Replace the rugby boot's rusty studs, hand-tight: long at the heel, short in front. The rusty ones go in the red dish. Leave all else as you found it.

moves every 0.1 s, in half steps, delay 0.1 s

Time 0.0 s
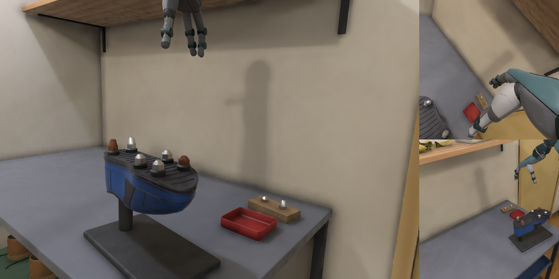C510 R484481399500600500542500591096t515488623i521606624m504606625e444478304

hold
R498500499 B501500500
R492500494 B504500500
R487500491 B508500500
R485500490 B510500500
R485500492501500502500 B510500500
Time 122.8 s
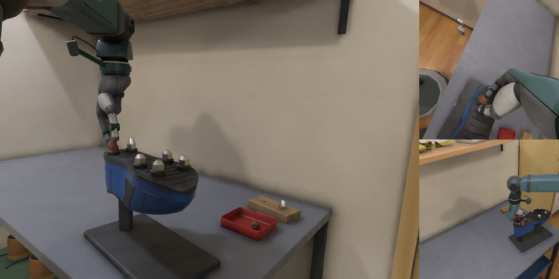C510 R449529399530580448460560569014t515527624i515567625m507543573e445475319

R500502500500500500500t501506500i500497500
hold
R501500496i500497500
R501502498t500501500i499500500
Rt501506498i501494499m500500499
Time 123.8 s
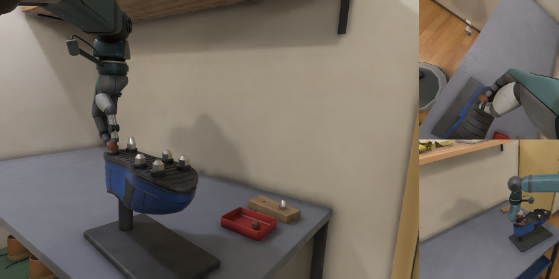C510 R449529399541580456446560559008t516532624i515566625m507544572e444475318

R494502485498384501500
R496502485498384501500t500511497i502490497m500500499
R500500484498384501500
R504500484500388500500t500513496i502489497
R505502488500390500500t500514496i501490498
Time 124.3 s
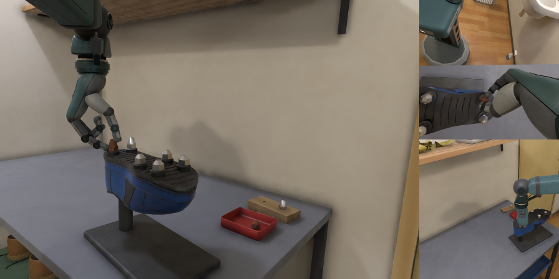C510 R448529397557580519424560476005t517533624i516562624m507544570e442469308

R507502488500390500500t499514495i501490497m500500499
R508502490498392501500t499516495i502489497
R511502493498394501500t499517494i502489496m500500499
R509502495500402500500t499518493i502489496
R505502497500438500500t499519493i502488496m500500499
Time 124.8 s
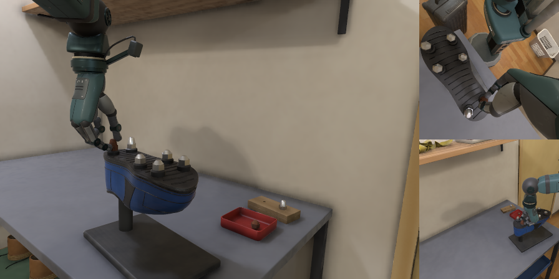C510 R449529396523580556469560427005t518533624i516560624m507544569e443466301

Rt498520493i502487496
Rt498521492i502487495m500500499
R498502501500500500500t497523491i502487495
Ri502486495m500500499
Rt498524490i503485494m500500498
Rt498519493i502488495m500500499
R498500501t499506498i500496498
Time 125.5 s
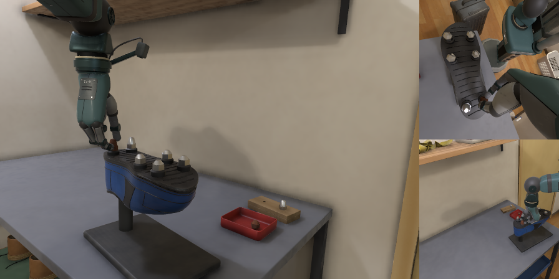C510 R450529396512580559483560422004t519533624i516559624m507544567e443465299

R498498501500506500500t499499500i499501500m500500501
R492496500500538500500t500497500i500503500
R488498501500576500500
R487500506500594500500
R490500509500598500500i500499500
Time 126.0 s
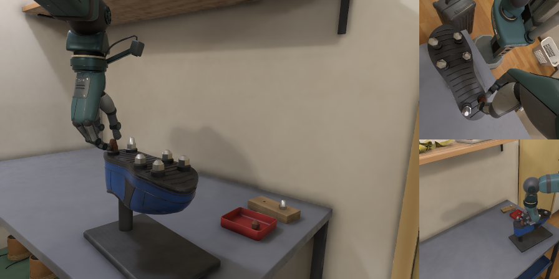C510 R449528396527580554464560429008t519530624i516562624m507544567e443465301

R493500512500600500500
R493500512500602500500t499499500i500500501m500500501
R495500514500602500500t497498500i499502501m500500502
R498500515502604499500i499503501m499501504
R502500516502606499500i499503500
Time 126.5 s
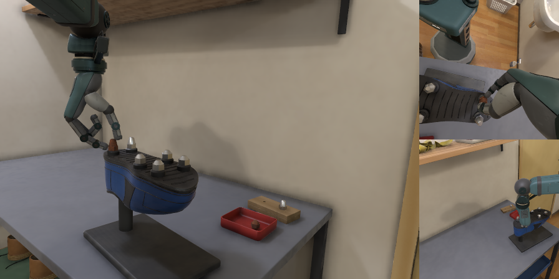C510 R448528397559580511422560484010t518529624i516563625m507544568e442470310

R506500513500608500500t499499500i500502500m500500502
R509502512500608500500t499499500m500500502
R511502510500602500500m500500502
R507500504500566500500
R502500501502526499500m500500502
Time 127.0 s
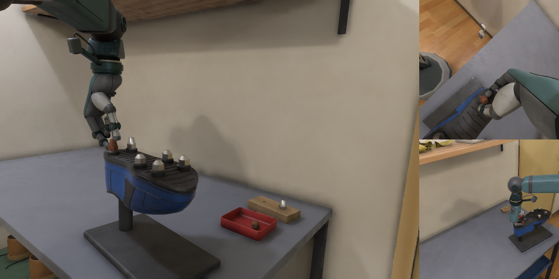C510 R449529398541580455446560558013t516527624i516566625m506544573e444475318

hold
hold
R499500498500482500500t499504500i499497500
R498500499498468501500
R498500499498474501500i500502500
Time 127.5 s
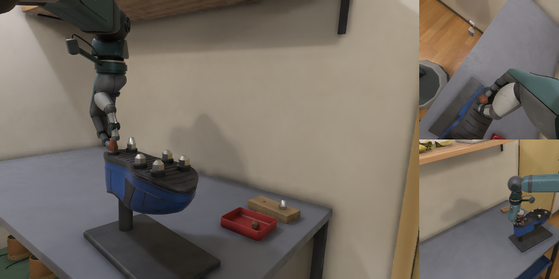C510 R449529399540580456446560559012t515528624i515565625m506544574e444475318

R499504498t500503500
Rt501507498i501492498
Rt503525490i504472490m500499497
Rt505540478i508458477m500500497
R500502500500494500500t506543475i509460475m500500497
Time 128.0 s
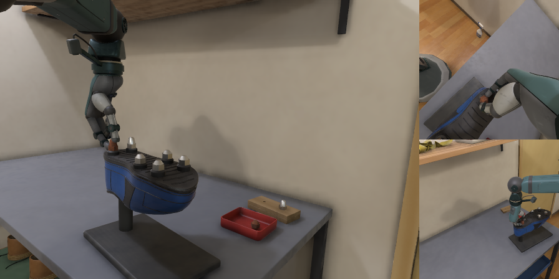C510 R449529398545580460440560552006t515532624i515562624m506544574e444474318

R498502494500460500500t506543474i509459474m500500497
R495502491500422500500t506542476i509460476m500500497
R494502487500402500500t504538479i508462478m500500497
R496502486498398501500t503535482i507465481m500500497
R498502486498400501500t502532485i506469485m500500497
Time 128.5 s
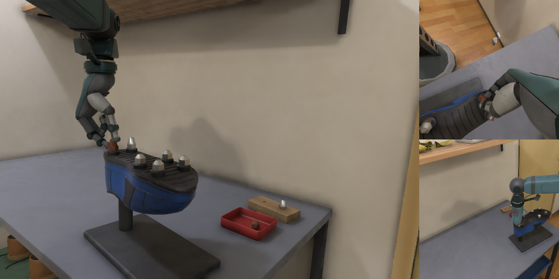C510 R448529398558580485423560521004t517534623i516561624m507544569e442472314

R503502487498402501500t501529487i505473487m500500497
R505502486500402500500t501526489i505475489m500500497
R507502488498404501500t501524490i504478490m500500497
R508502490498406501500t501523491i504479492m500501498
R508502492500408500500t501522491i504480492
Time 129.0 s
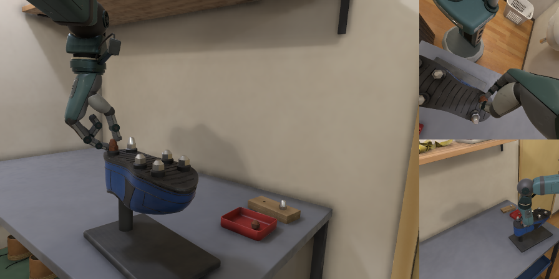C510 R448529397549580535435560454005t516533624i516560624m507544564e442468306

R511502493500408500500t500523491
R511502495500416500500i502481492
R508502498500446500500i501480492
Rt501525490i502479491
R500502500
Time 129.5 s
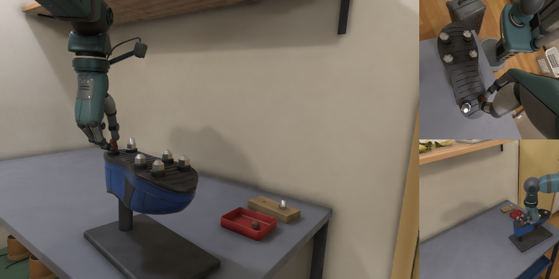C510 R449529396512580559483560422006t516532624i516560624m507545563e443465300

Ri502479491
Rt501520493i497483493
R501500502t501507498i499495498
R497498503500506500500t501499500i504502501
R494498502500534500500t500497500i503504501
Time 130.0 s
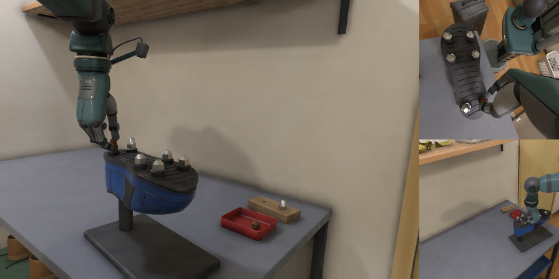C510 R449529396512580559484560422006t516532624i517559624m507545563e443465300

R490498503502564499500
R489500505502580499500i501501500
R491500506500584500500t500498500i500499500m500499502
R494502508500584500500i498501500m500499506
R494502510500580500500i497502500
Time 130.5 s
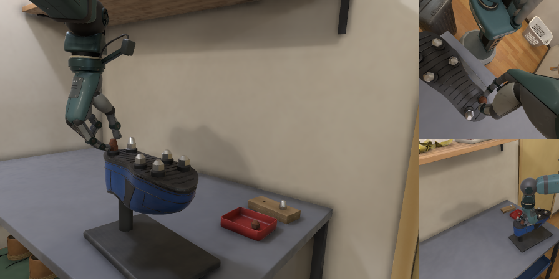C510 R448529396541580544446560441010t516529624i520562625m507545563e442467303

R498500507500552500500i498503500m500500505
R501500502500522500500i498502500m500500503
Rt499500500i498501500m500500504
R500500500i498501500
Rt500504500i499497500m499500503
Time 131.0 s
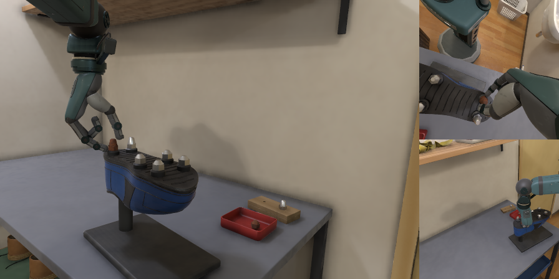C510 R448529397555580525428560466012t516527624i517565625m507544571e442468308

R500502500500500500500t500504500
R502502499500502500500t500504500i500496500
R502502499500504500500t499500500i499500500
R502502499500496500500t502518494i503483494m500500499
R503502497500464500500t504534485i506468484m500500497
